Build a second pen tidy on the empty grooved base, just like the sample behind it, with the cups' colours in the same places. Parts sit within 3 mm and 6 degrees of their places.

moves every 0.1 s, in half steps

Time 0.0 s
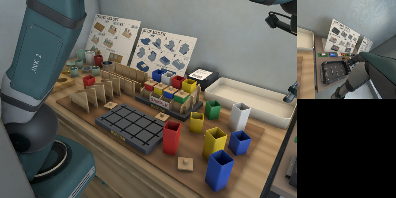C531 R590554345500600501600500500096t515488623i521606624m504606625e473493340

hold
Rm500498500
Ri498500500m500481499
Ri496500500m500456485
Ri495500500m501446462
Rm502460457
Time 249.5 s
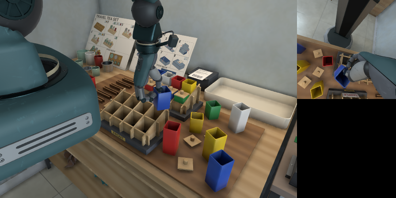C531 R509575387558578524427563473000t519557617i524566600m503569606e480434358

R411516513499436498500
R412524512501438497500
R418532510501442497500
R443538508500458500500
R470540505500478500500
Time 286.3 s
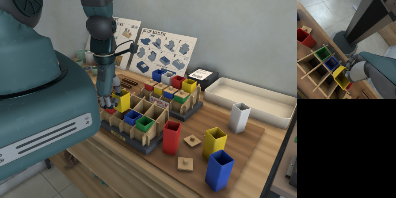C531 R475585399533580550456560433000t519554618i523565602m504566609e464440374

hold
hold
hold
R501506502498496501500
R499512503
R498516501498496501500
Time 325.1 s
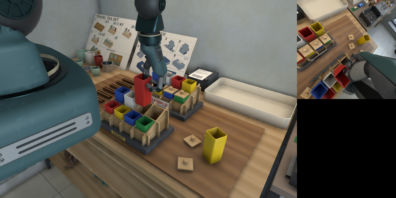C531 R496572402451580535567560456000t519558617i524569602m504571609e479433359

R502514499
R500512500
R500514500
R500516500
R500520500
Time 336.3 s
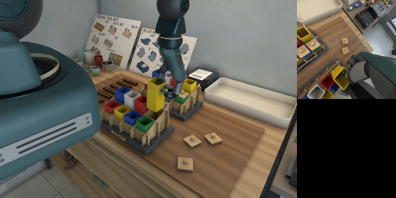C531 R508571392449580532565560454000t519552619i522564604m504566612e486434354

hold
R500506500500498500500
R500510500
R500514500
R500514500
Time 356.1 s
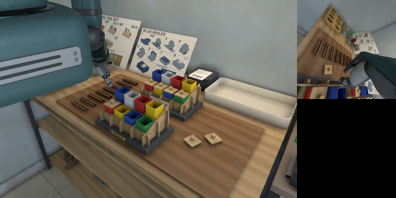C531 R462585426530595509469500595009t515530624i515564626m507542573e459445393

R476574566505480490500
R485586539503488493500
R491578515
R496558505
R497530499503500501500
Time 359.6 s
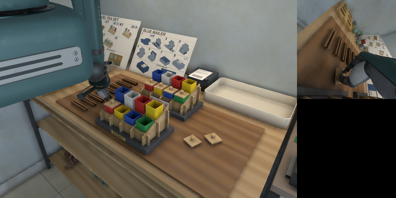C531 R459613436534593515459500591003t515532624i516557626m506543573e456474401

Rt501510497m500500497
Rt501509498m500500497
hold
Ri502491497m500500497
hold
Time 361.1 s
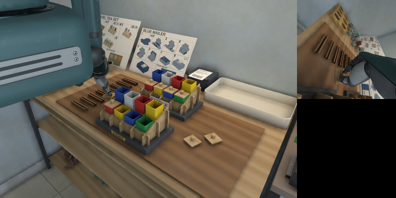C531 R459600436534593515459500591003t515533625i516557626m506545563e456462399

R502478499
R502452499
R505426492500502500500
R511412481500504500500
R523410459499510503500
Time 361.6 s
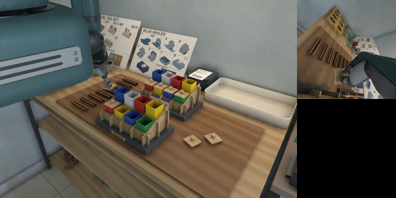C531 R459589435534593515460500592003t515533625i516557626m506545563e456448394

R535420436498514504500
R546444417496520505500
R553470406496522505500
R555498402495524503500
R554522407495522503500
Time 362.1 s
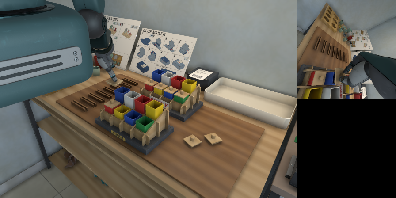C531 R470574413532595507477501597003t515533625i516557626m506545563e465435387

R542552429497518502500
R528570455498512501500
R515568478
R506552491
R503528498
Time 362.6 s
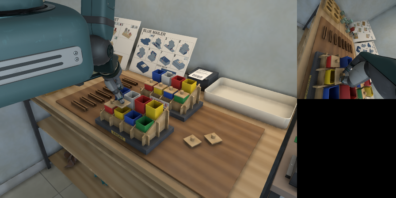C531 R476589402531595502486502599003t515533625i516557626m506545563e473451393

R502510499
hold
R500500500
hold
hold
R500500500500500500500
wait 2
R502504499502500499500
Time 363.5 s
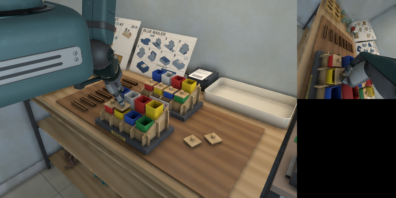C531 R476590402532595502486502599003t515533625i516557626m506545563e473453394

R501510497504502499500
R501512497
R500512500
R498512501
R497512499t502509497i501492498
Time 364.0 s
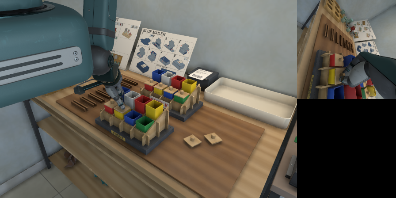C531 R476593402532595504487500599003t515533625i516557626m506545563e474457395

R499508498
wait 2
Rt502507498i501493497
Rt502506499i501494498m500500501
Rt502505499i501495498m500500502
Rt501504499i501495499m500499503
Rm500499504
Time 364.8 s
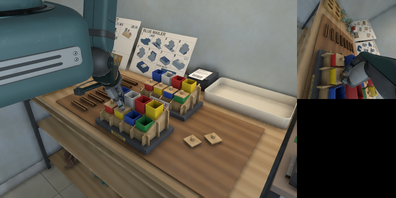C531 R476594401532595504486500599003t516533624i516558626m506544566e474458395

Rt500503499i500495499
Rt500502499i500497499
R500500500t500501500i500499500m500500499
R500498500t500499500i500502500m500500498
Rt500497500i500504500
Rt501495500i500505500
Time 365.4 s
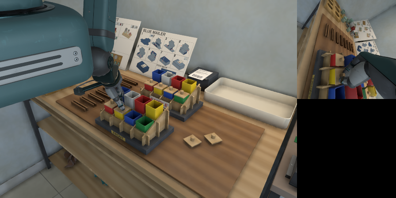C531 R476594401531595504486500599007t515531624i516560626m506544566e474458395

Rt500496500i499506499m500500502
Rt499500500i499504499m500500505
R500498500t500502500i500502500m500500505
R500492500m500500505
R502482499i500499500m500500502
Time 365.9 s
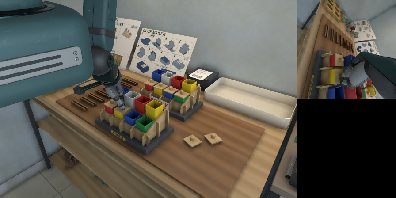C531 R476593401532595504486500599010t515530624i516565626m506543572e474457395

R507462496501504502500m500500502
R516446492502512506500m500500502
R538446485506532513500
R561458477509548521500
R575474472513558523500
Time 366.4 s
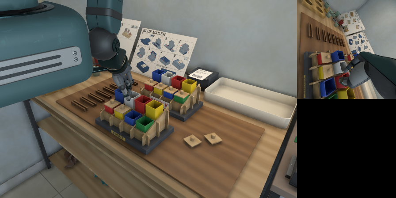C531 R485581398522598502513495599009t515530624i515564626m506543574e480445388

R577486471514558522500
R576496470514558522500
R577502468517560522500
R578508470519560521500
R578510470520558520500
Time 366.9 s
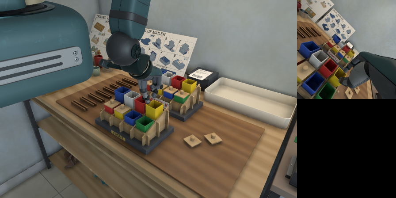C531 R504581391504599511563489577009t515530624i515564626m506543574e498446379

R578514470520556520500
R577518468522556519500
R578524470524556518500
R578528470525556520500
R578534470526556519500
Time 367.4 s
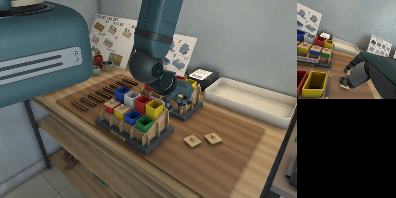C531 R523587385496595532594492533009t515530624i515564626m506543574e513453369

R576542470528554517500
R568558472527548516500
R557570477522540512500
R535568484513524506500
R513556491
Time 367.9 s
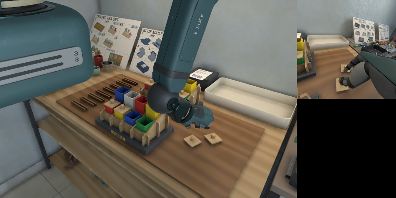C531 R536602380501586550600500499009t515530624i515564626m506543574e523471362

R504532495500502500500
hold
hold
hold
R500500500t500495500i500504500
hold
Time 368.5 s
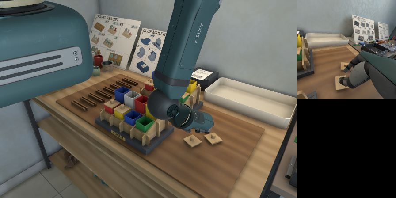C531 R537605380501587550600500498010t515529624i515565626m506543574e524475361

hold
hold
hold
hold
R498514501
R498528501
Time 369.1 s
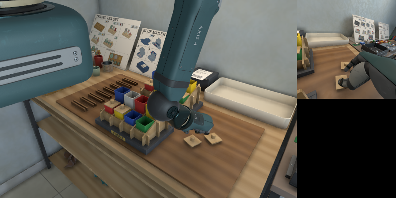C531 R536607380501587550600500498016t515525624i515568626m506544574e524476362

R498532501
R500526500
R500520500
R502516499
hold
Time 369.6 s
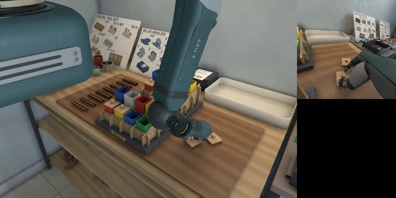C531 R537613380501586550600500498016t515525624i515568626m506544574e524483362

hold
R500500500
hold
Rt500506500i500495500
hold
Rt500506500i500494500
Rt500505500i500494500
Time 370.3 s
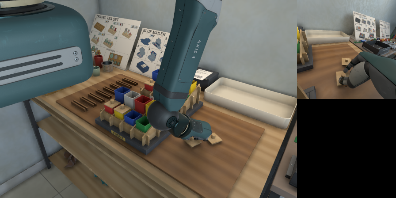C531 R537613380501587550600500498008t515531624i516563626m506544574e524483362

Rt500504500i500494500
Rt500504500i501494500
Rt500501499i501498499
Rt500504499i501494498m500500499
Rt500508497i501491497m500500497
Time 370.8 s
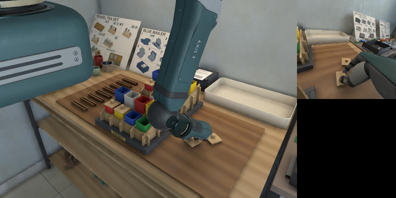C531 R537613380501587550600500498003t515533624i516558626m506544574e524483362

hold
Rt501509498m500500497
Rm500500497
Rm500500497
Rm500500497
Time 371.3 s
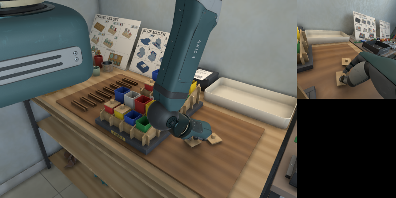C531 R537613380501587550600500498002t515534624i516558626m506544570e524483362

hold
R500498500m500500497
R500490500
R500480500m500500497
R500470500
R500464500m500501497
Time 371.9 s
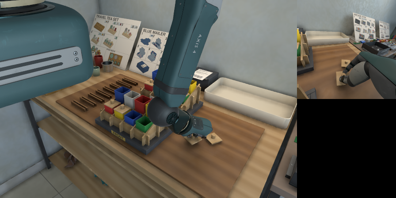C531 R537609380501587550600500498002t515534625i516558626m507544565e524479362

R498462501
R498466501
R500478500
R500492500
hold
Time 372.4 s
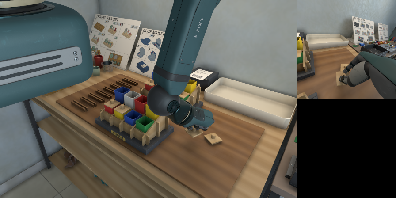C531 R536602380501587550600500498002t515534625i516558626m507545563e524472361

hold
hold
R500478500
R497454499
R482432502500496500500
R460424505500492500500
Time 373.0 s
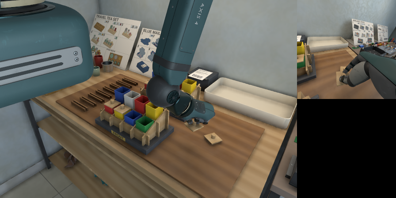C531 R536596380500587550600500499002t515534625i516558626m507545563e522464361

R438424507500488500500
R417430509500484500500
R404440510500480500500
R398454512501478502500
R396478516502478503500
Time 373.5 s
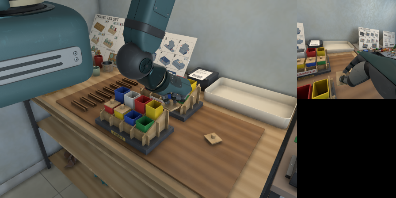C531 R514577382493587549599500514002t515534625i516558626m507545563e512450368

R399502518503478505500
R423538510502482503500
R452564503504490502500
R476568499
R492554498501498502500
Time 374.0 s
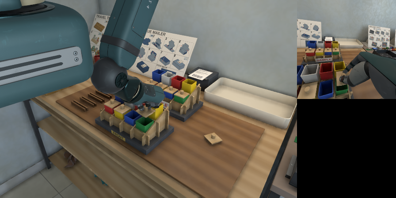C531 R497587384485585550597502526002t515534625i516558626m507545563e506466380

R497528499
R500508500
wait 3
R500500500500500500500
hold
hold
R500506500
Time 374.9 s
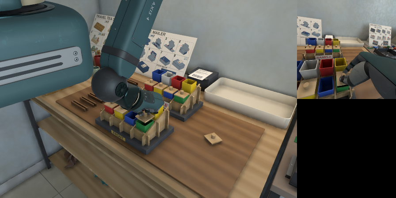C531 R497590384485585550596502526002t515534625i516558626m507545563e506470381

R500510500499498498500
R500512500
R501512502
R500514500
R499512498
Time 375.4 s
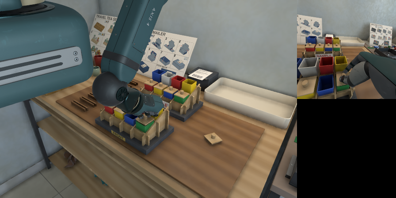C531 R497593384485586549596501527002t515534625i516558626m507545563e506473381

R500508500
hold
hold
Rt502507498i501494498
Rt502506498i501495498m500500501
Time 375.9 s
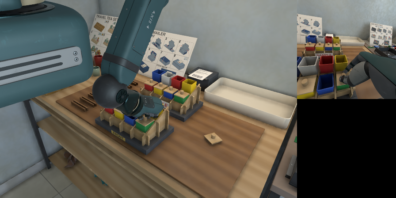C531 R497594384485586549596501527003t516534625i516558626m507545563e506474381

Rt501505499i500496499m500499502
Rt500504499i500497499m500499503
Rm500499503
Rt500503499m500500503
Rt500502499i500498499
R500500500t500501500i500499500m500500499
